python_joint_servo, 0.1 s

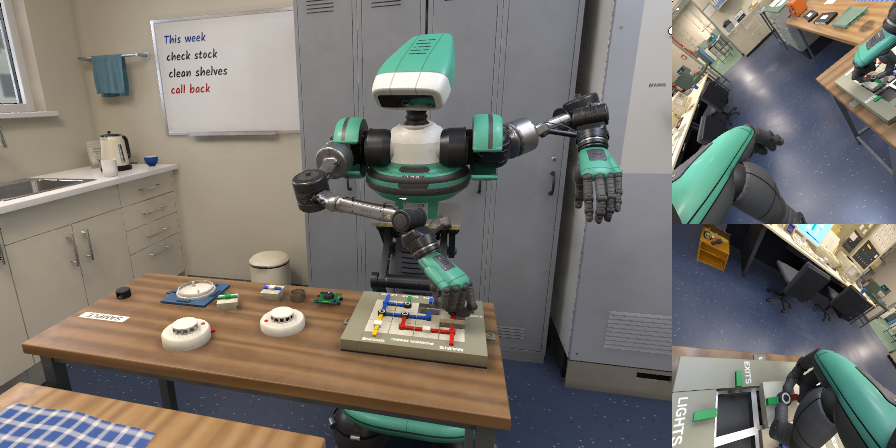R joints 82 11 -84 74 67 -50 11, 563 127 844, 1 2 -100, 58 81 3, 6, tips 18 31 107, 18 60 109, 6 45 63, -10 42 56, -22 42 51. L joints 67 123 -48 133 99 -53 20, 374 401 1035, 0 1 -100, -100 1 0, 96, tips 15 12 123, 21 -106 124, 4 -106 125, -13 -107 122, -28 -104 102. Torso joints 221. Base. Camera 1414 119 1287, -93 -26 -28, -26 96 -3
right.servo_j([1.431, 0.195, -1.467, 1.294, 1.169, -0.870, 0.187])
right.gripper.move(0.006)
right.move_thumb(0.018, 0.031, 0.107)
right.move_index(0.018, 0.060, 0.109)
right.move_middle(0.006, 0.045, 0.063)
right.move_ring(-0.010, 0.042, 0.056)
right.move_little(-0.022, 0.042, 0.051)
left.servo_j([1.161, 2.142, -0.842, 2.317, 1.733, -0.927, 0.344])
left.gripper.move(0.096)
left.move_thumb(0.015, 0.012, 0.123)
left.move_index(0.021, -0.106, 0.124)
left.move_middle(0.004, -0.106, 0.125)
left.move_ring(-0.013, -0.107, 0.122)
left.move_little(-0.028, -0.104, 0.102)
torso.move(0.221)
base.move(0.000, 0.000, 0.000)

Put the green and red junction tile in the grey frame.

right.servo_j([1.422, 0.192, -1.470, 1.287, 1.163, -0.861, 0.185])
right.gripper.move(0.000)
right.move_thumb(0.018, 0.037, 0.104)
right.move_index(0.019, 0.052, 0.105)
right.move_middle(0.006, 0.045, 0.062)
right.move_little(-0.021, 0.042, 0.051)
